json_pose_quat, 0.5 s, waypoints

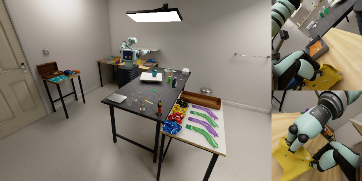R 560 77 912, 0 1 -100, 8 100 1, 0, tips 14 28 104, 18 39 105, 6 40 104. L 480 71 911, 0 0 -100, -16 99 0, 0, tips 12 -29 104, 17 -42 105, 4 -41 106. Base. Camera -2154 -1458 1615, 76 46 -45, 52 -86 0
{"right": {"position": [0.560, 0.077, 0.912], "rotation": [0.000, 0.042, 0.999, 0.003], "gripper": 0.000, "thumb": [0.014, 0.028, 0.104], "index": [0.018, 0.039, 0.105], "middle": [0.006, 0.040, 0.104]}, "left": {"position": [0.480, 0.071, 0.911], "rotation": [0.001, -0.081, 0.997, 0.001], "gripper": 0.000, "thumb": [0.012, -0.029, 0.104], "index": [0.017, -0.042, 0.105], "middle": [0.004, -0.041, 0.106]}, "base": [0.000, 0.000, 0.000]}

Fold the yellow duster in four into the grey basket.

{"right": {"position": [0.561, 0.062, 0.910], "rotation": [0.001, 0.042, 0.999, 0.010], "thumb": [0.016, 0.055, 0.092], "index": [0.015, 0.021, 0.095], "middle": [0.004, 0.032, 0.100]}, "left": {"position": [0.481, 0.057, 0.910], "thumb": [0.016, -0.056, 0.091], "index": [0.016, -0.025, 0.097], "middle": [0.004, -0.031, 0.100]}}
